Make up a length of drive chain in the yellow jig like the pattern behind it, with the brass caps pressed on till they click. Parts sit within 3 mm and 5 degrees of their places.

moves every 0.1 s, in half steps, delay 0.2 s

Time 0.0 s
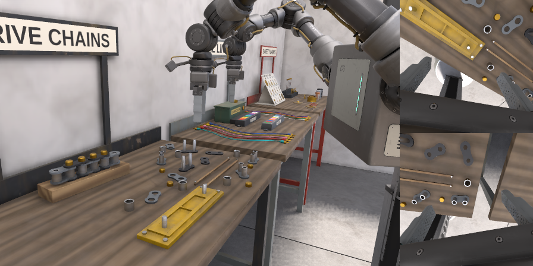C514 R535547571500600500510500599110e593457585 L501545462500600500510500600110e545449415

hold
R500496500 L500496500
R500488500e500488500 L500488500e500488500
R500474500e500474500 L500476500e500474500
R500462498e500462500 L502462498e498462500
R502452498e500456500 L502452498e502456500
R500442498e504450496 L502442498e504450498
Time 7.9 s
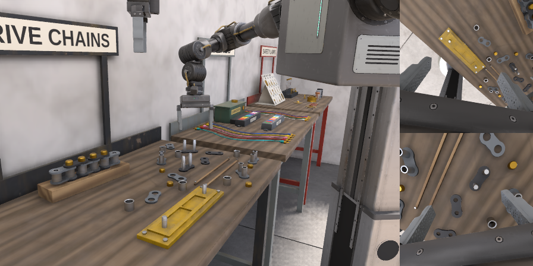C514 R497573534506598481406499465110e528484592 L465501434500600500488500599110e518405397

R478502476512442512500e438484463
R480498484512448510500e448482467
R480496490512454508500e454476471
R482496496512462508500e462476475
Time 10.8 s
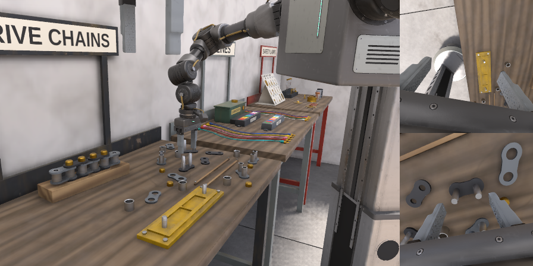C514 R491591528500600500445500417072e508488576 L482501360500600501429500570110e533413323

L519500426498480500500
L513500442498486500500
L509500458500490500500
L506500472500494498500
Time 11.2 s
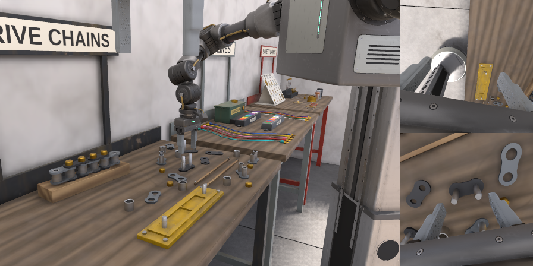C514 R491591528500600500445500417072e508488576 L487501343500600500419499558110e541416314

hold
L500498496
hold
hold
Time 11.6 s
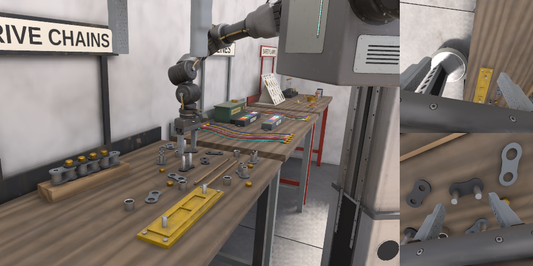C514 R491591528500600500445500417072e508488576 L488501338501600501417500555110e542417313

hold
R500512500500498500500
R500526500
R500542502
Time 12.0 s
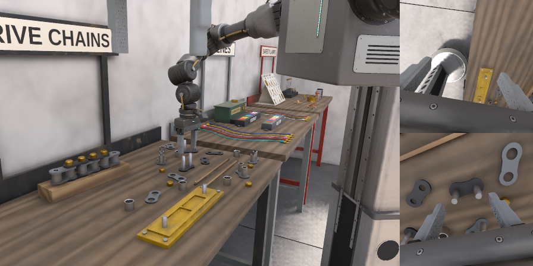C514 R491591528500600500445500417072e508488576 L488501338501600500417500555110e542416313

R500548502
R500546502
R500538500
R500526500500500500500
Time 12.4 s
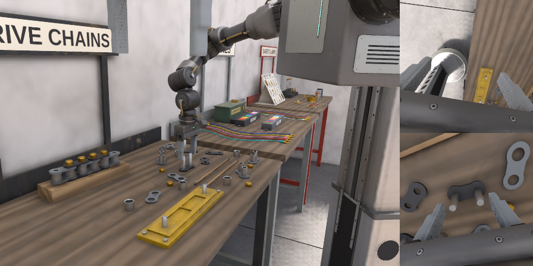C514 R491600528500600500446500416072e507493574 L488501338501600500417500555110e542416313

R500516500
R500508500
hold
hold
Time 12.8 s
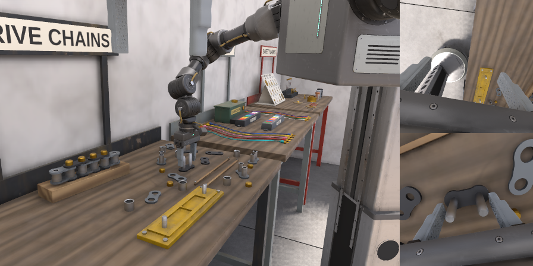C514 R490604528500600500446500416072e507496572 L488501338501600500417500555110e542416313

R500500500500500500460
R500500500500500500460
R500500500500500500460
R500498500500500500460
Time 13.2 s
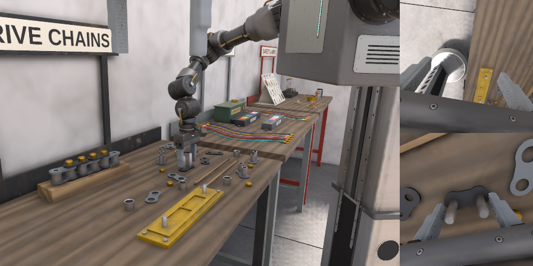C514 R490605528500600500446500416062e507496572 L488501338501600500417500555110e542416313

R500498498500500500490
R500498498500500500490
R500498500500500500490
hold
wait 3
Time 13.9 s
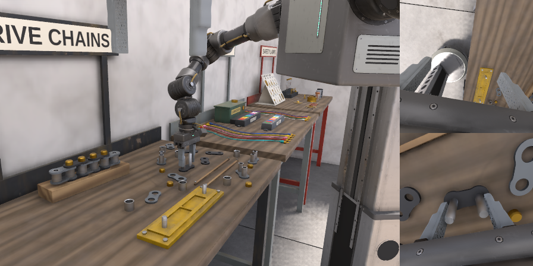C514 R490605528500600500446500416058e507496572 L488501338501600500417500555110e542416313

hold
hold
R500498498
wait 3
R500482500
R500466496
R498458484
R496460464500498500500e476480484
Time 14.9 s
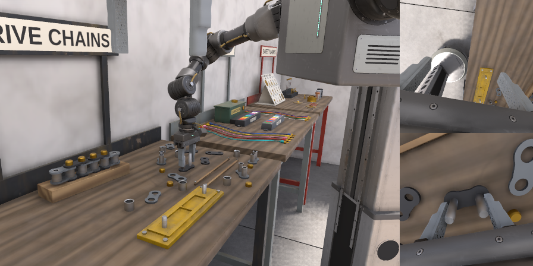C514 R490603528500600500446500416058e507494573 L488501338501600500417500555110e542416313

R491470436e459492457
R487480412500496500500e447504435
R485486394e441512417
R484488386500496500500e441512409
